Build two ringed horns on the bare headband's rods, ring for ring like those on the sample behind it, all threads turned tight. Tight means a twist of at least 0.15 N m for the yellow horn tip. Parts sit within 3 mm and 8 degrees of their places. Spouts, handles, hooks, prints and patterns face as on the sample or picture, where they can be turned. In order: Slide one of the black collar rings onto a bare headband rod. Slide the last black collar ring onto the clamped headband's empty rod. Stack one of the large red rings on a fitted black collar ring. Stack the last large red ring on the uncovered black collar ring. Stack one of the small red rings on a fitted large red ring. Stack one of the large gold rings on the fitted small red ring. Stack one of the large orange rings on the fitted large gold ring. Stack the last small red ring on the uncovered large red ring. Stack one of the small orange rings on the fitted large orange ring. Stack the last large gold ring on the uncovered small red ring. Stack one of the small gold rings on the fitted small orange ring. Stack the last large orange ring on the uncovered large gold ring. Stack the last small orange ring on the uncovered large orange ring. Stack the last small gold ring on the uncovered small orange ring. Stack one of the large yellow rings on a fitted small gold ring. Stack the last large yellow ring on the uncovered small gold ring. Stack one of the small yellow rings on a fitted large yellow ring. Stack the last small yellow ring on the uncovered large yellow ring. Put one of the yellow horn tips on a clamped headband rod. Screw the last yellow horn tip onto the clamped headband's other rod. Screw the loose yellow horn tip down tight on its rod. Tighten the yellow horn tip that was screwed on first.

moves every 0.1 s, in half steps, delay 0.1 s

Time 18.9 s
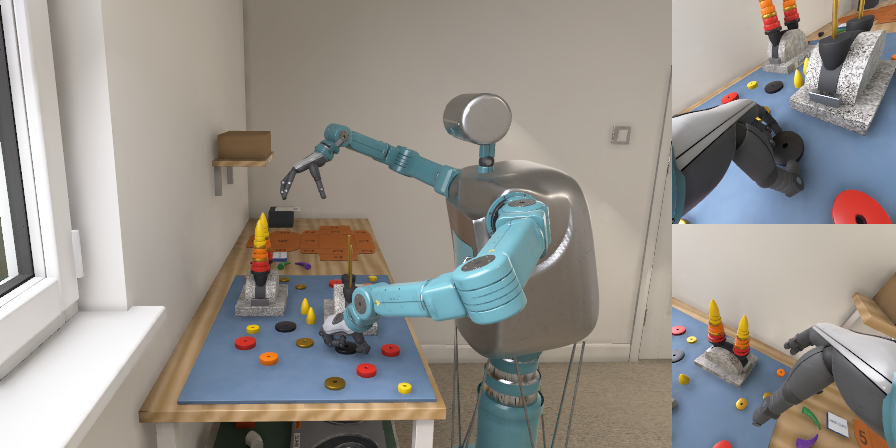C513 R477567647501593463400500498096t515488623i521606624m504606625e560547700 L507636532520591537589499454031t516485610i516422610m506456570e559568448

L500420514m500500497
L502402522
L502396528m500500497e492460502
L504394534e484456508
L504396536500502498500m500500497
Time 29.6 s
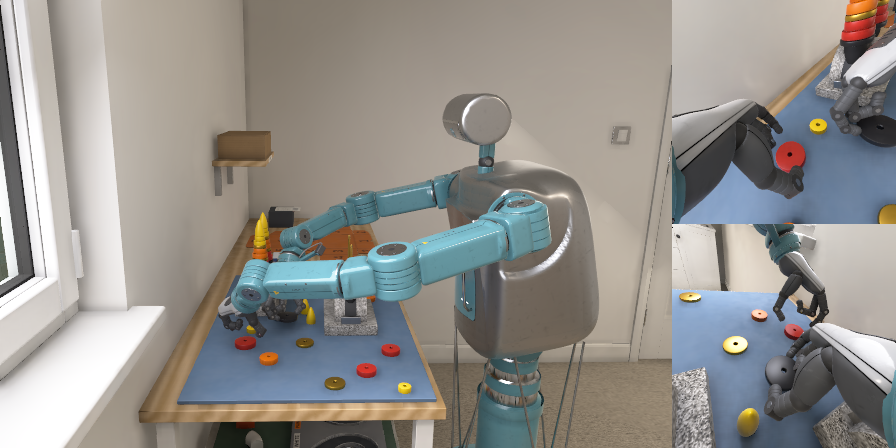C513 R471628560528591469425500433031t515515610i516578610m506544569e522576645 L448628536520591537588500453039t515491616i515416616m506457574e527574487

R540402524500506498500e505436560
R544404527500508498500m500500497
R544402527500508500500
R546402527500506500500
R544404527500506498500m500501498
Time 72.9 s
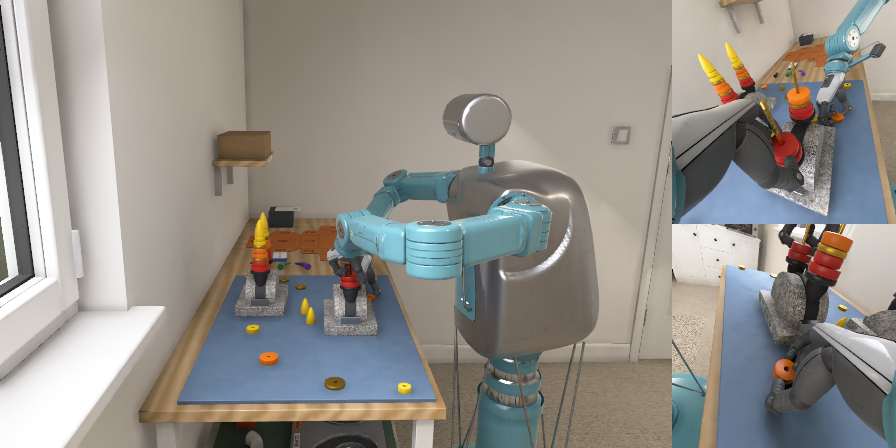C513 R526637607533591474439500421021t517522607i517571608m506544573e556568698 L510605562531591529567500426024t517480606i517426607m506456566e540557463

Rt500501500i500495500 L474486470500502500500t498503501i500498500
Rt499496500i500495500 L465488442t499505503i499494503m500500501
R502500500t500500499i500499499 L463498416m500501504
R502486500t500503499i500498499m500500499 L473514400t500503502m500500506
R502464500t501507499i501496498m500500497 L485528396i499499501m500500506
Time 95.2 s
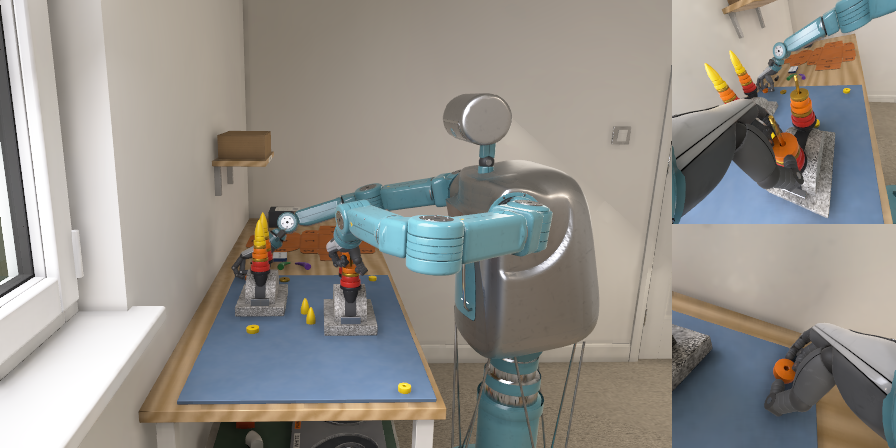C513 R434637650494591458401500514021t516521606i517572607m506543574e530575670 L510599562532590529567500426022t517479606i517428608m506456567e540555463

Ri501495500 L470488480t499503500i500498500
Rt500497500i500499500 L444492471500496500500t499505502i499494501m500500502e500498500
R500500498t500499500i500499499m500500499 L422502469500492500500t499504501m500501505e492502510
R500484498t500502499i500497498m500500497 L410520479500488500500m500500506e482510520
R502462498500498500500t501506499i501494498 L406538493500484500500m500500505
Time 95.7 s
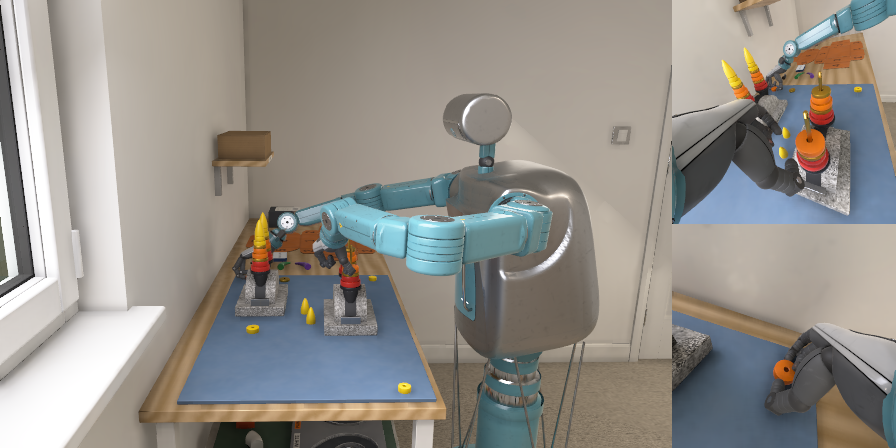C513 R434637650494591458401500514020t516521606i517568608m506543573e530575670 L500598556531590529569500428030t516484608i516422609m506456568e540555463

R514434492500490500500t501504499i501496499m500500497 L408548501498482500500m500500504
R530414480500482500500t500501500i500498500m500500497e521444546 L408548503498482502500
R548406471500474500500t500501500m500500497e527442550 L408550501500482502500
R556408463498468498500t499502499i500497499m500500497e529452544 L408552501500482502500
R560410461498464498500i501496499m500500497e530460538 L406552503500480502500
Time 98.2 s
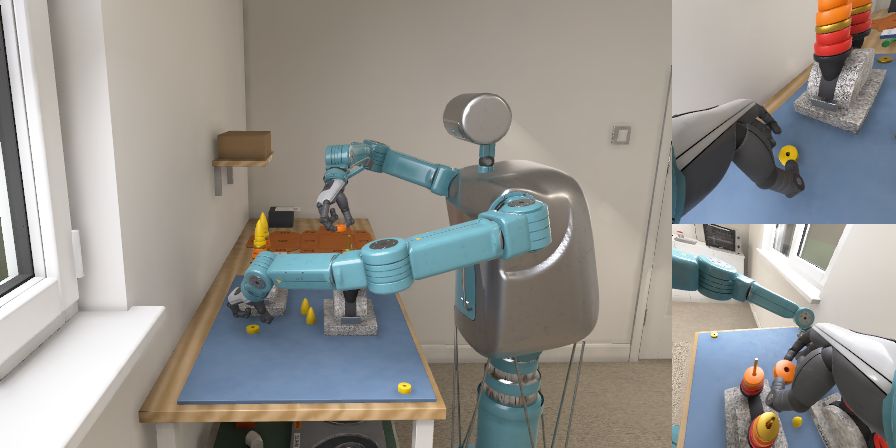C513 R505577569532591473435500424017t517524607i517567607m506545563e530539669 L450629556520591537588500453031t516485607i516421609m506457574e524574495

R520528466
R508524488498498498500 L500500502
R502510496
Re502492500
hold
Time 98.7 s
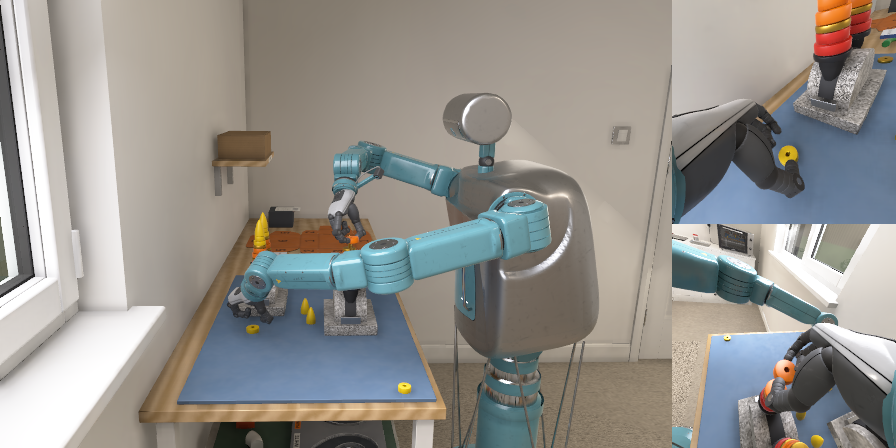C513 R511581560534590474438500421018t517523606i518567607m506545566e527540663 L450629556520591537588500453031t516485607i516421609m506457574e524574495

hold
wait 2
R500500500
hold
R500500498
hold
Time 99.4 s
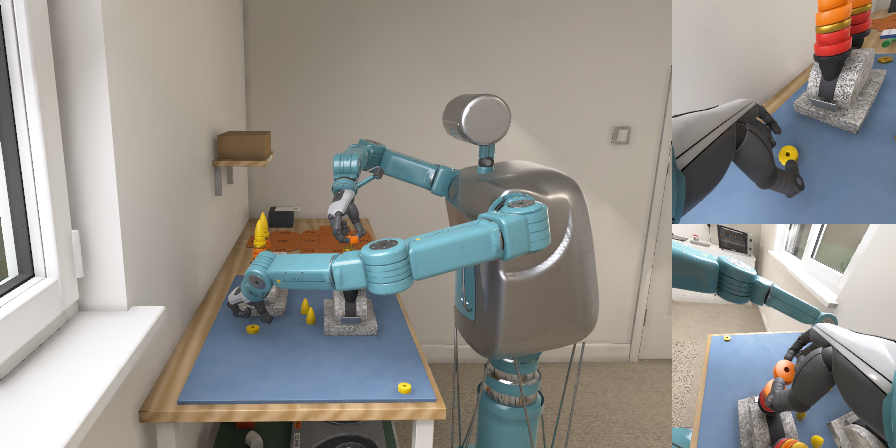C513 R511581560534590474438500421018t517523606i518567607m506545566e527539663 L450629556520591537588500453031t516485607i516421609m506457574e524574495

R500504498
R500506498
R500508500
R500508500
R500512500
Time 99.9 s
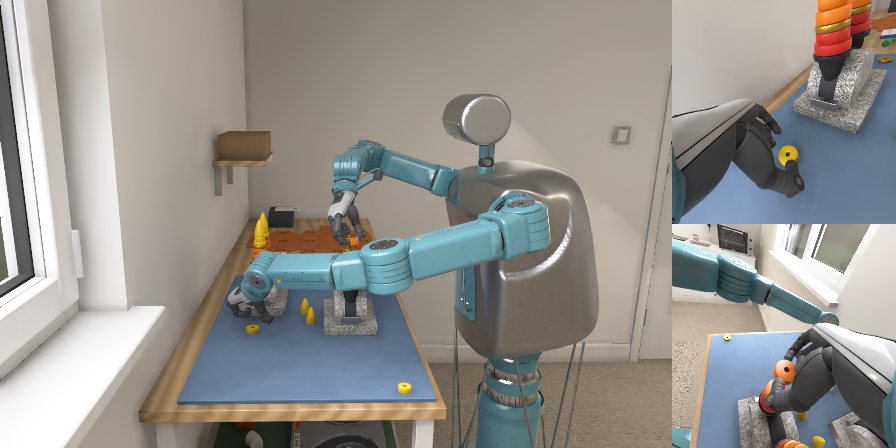C513 R511582560534590474438500421018t517523606i518567607m506545566e527539662 L450629556520591537588500453031t516485607i516421609m506457574e524574495

R500514500
R500522500
R500532500
R500542500
R500544500
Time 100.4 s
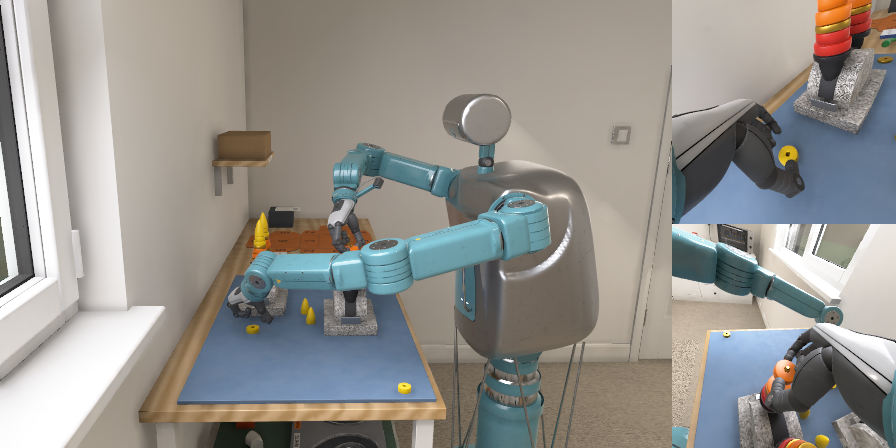C513 R511588560534590474438500421018t517523606i518567607m506545566e526542662 L450629556520591537588500453031t516485607i516421609m506457574e524574495

R500536500
R500524500
R500514500
R500510500
R500506500
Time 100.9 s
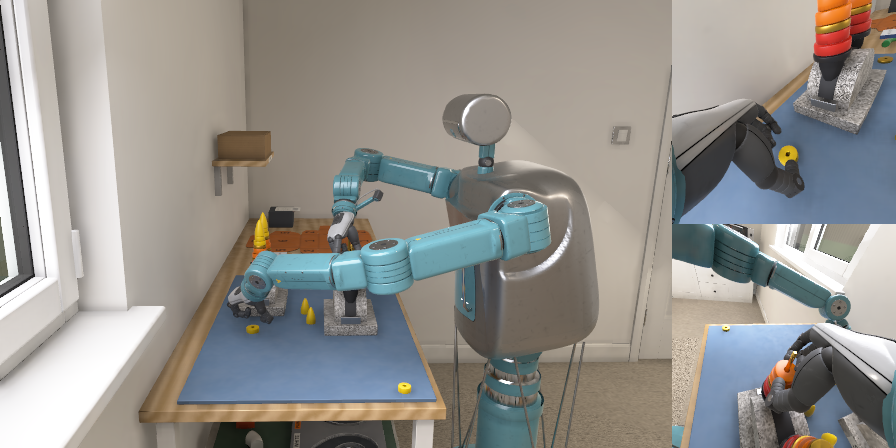C513 R511595560534590474438500421018t517523606i518567607m506545566e526546662 L450629556520591537588500453031t516485607i516421609m506457574e524574495

hold
R500502500
hold
hold
hold
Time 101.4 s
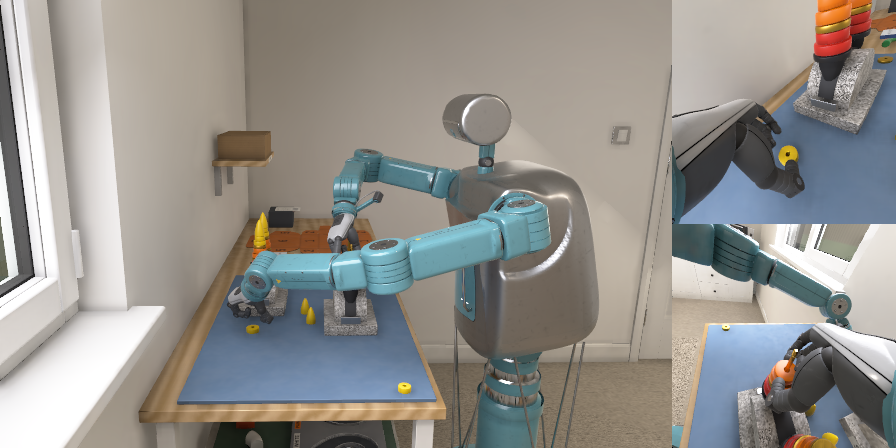C513 R511596560534590474438500421018t517523606i518567607m506545566e525546662 L450629556520591537588500453031t516485607i516421609m506457574e524574495

Ri500499500
R500500500500498500500i500499500
Rt500499500i500501500
R498498502t500498500i500502500
R490486510t500497500i500503499
R478470518500502500500t500496500i500503500
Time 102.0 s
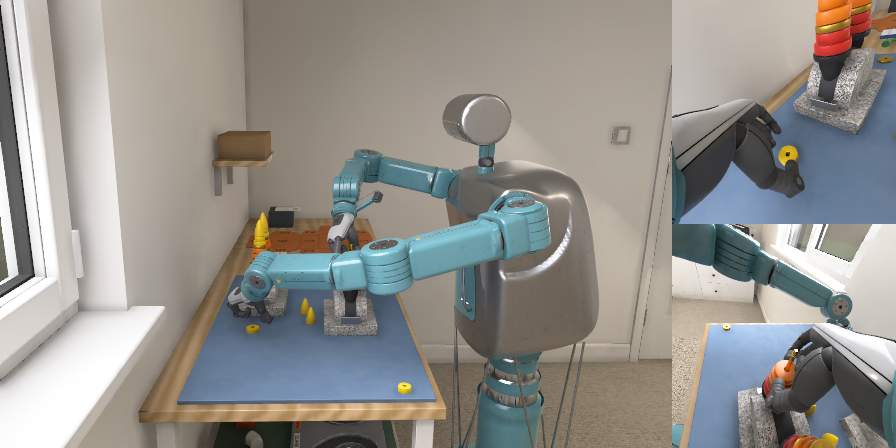C513 R511596560534590474439500421019t517522606i518569608m506545566e525546662 L450629556520591537588500453031t516485607i516421609m506457574e524574495

R460450532t499495501i499507500m500499503
R447438543t500497500m500499505
R439444559500502500500t500499500i499504500m500500506e516492528
R439464571500504500500m500500505e518496532
R445498581500508502500
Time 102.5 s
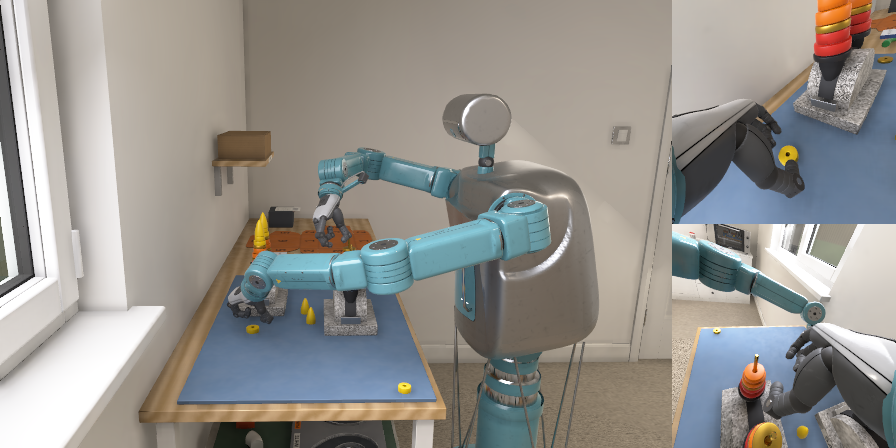C513 R500584569534590474438500422028t517517607i517576607m506544570e528545667 L450629556520591537588500453031t516485607i516421609m506457574e524574495

R453530587500510500500m500500502
R457548591502512500500
R459552590502512500500
R461552590500512500500e528526540
R461552590500512500500
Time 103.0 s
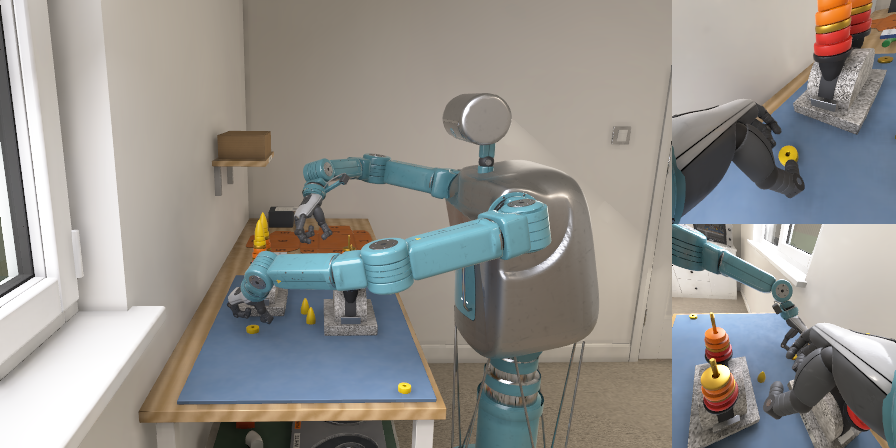C513 R487590591531591471431500427028t517517606i517576607m506544574e534552679 L450629556520591537588500453031t516485607i516421609m506457574e524574495

R461550590500512500500
R461552588500512500500
R459552590502512500500
R459552590502510500500
R461550588500510500500
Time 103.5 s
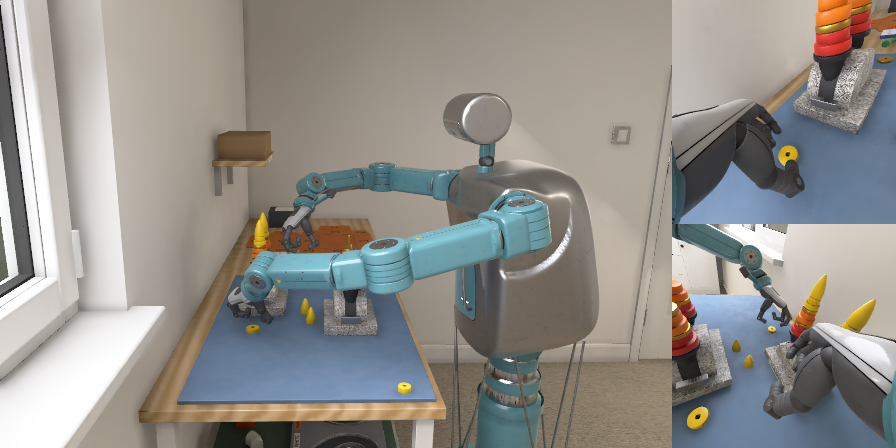C513 R477604615528590468424500435028t517517606i517576607m506544574e540559687 L450629556520591537588500453031t516485607i516421609m506457574e524574495

R461552588500512500500e506520506
R461550590500512502500
R459550588502512502500
R463556582502512500500
R467558572500510500500
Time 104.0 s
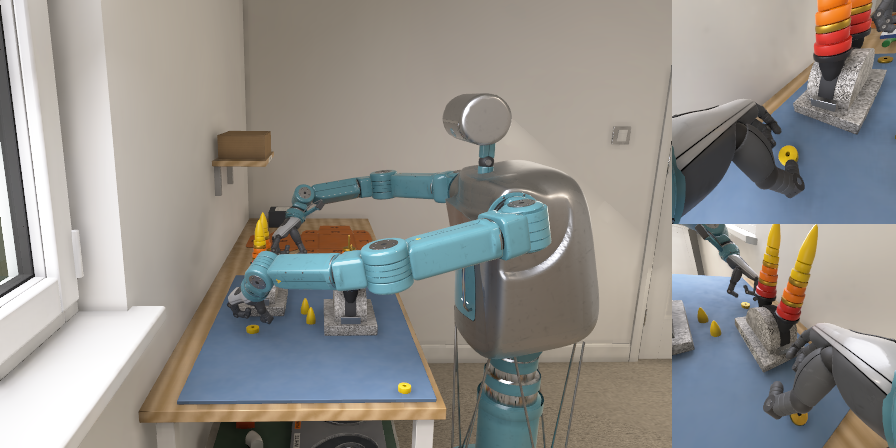C513 R466617638524591465418500443028t517517606i517576607m506544574e542566688 L450629556520591537588500453031t516485607i516421609m506457574e524574495

R479554548500506500500
R490544522
R498528506
hold
hold
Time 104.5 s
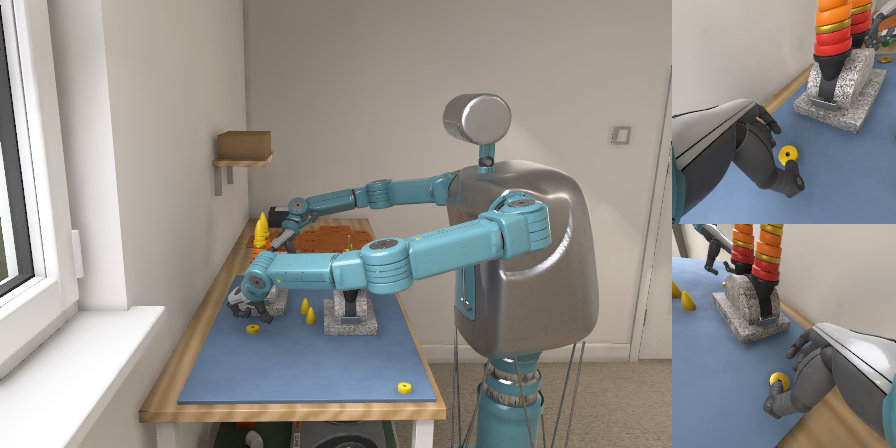C513 R462629648523590464415500447028t517517606i517576607m506544574e539573684 L450629556520591537588500453031t516485607i516421609m506457574e524574495

hold
R498500500
hold
hold
hold
R502518500
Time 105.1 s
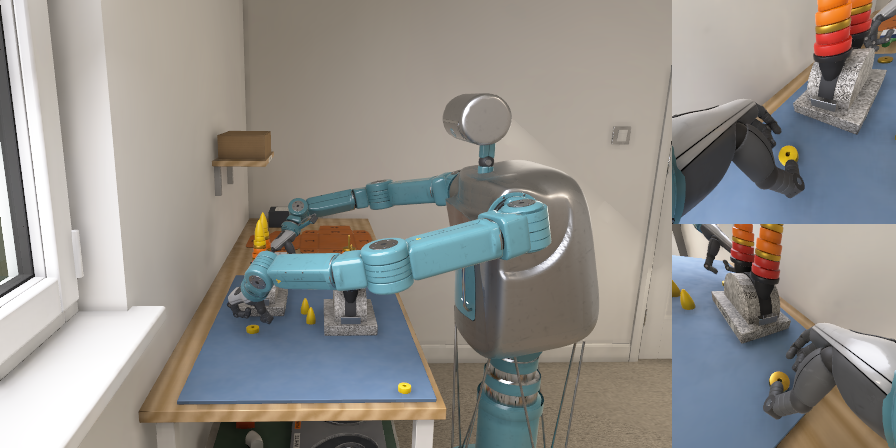C513 R461630648523590464415500447028t517517606i517576607m506544574e539573684 L450629556520591537588500453031t516485607i516421609m506457574e524574495

R502534500
R500538500
R500530500
R500522500
R500514500
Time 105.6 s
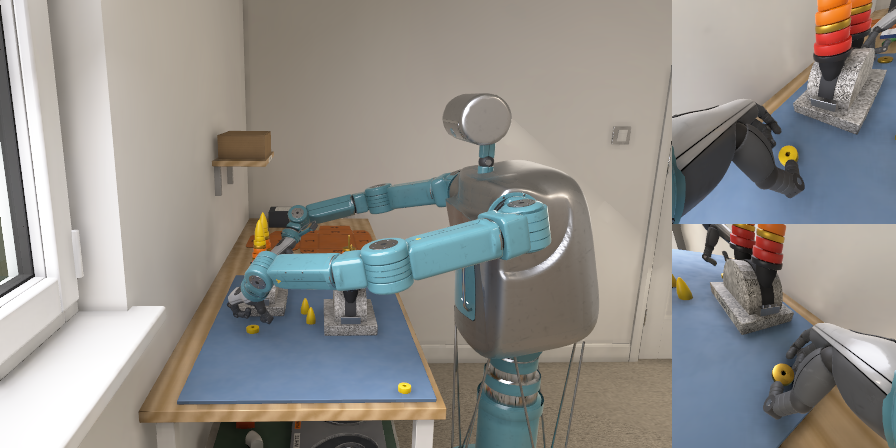C513 R462636648523590464415500447028t517517606i517576607m506544574e539576682 L450629556520591537588500453031t516485607i516421609m506457574e524574495

R500508500
Rt499500500
hold
Ri499500500
hold
Rt500505500i500495500
R500504500
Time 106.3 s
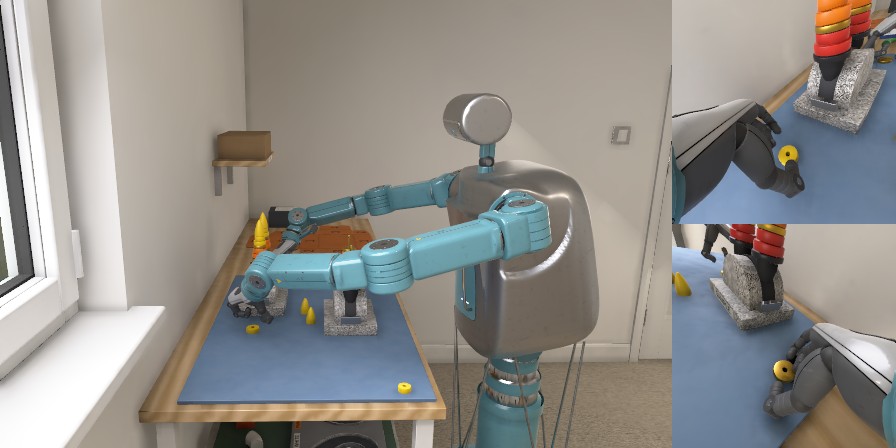C513 R462638649522591464415500447027t517517606i516576607m506544574e539577681 L450629556520591537588500453031t516485607i516421609m506457574e524574495

R500504498500498500500
R500504498i501495500
hold
Rt499500500i500495500
Rt499497500i500496500
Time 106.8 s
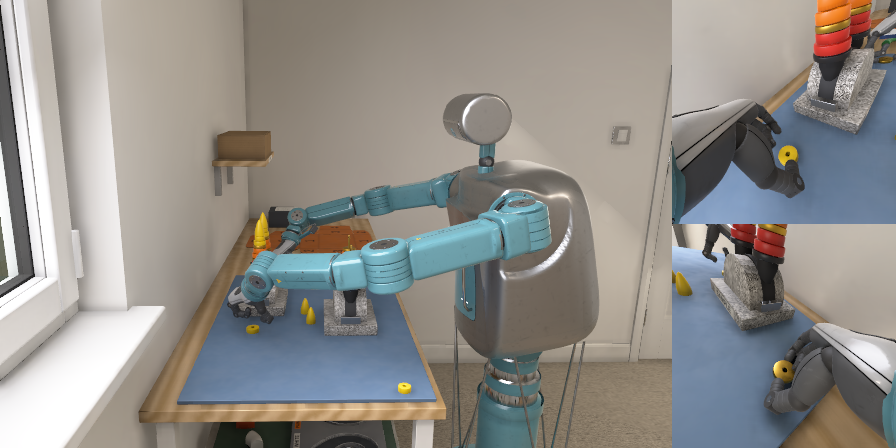C513 R462638648523591464415500447020t517522606i517568607m506544574e538577681 L450629556520591537588500453031t516485607i516421609m506457574e524574495

Rt499500500i499500500
R502494500t499503500i500499499m500500499e500488506
R502478500t500506500i501498499m500500497
R506452488500498500500i501496498
R518432466500496500500t500502499i500498499m500500497
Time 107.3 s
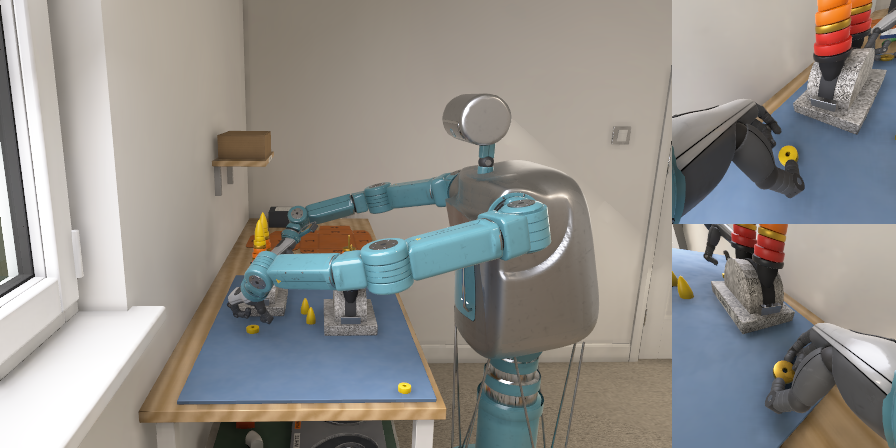C513 R462635648523591464416500446018t517523606i518567607m506544572e538575682 L450629556520591537588500453031t516485607i516421609m506457574e524574495

R531424444500494500500t500502499i500497499m500500497
R541430428500492500500m500500497
R545436421500490500500t500503499i500496499m500500497
R545438417500488500500i501495499m500500497e508464510
R545436417498488500500t500503499i501494498m500500497e500464504
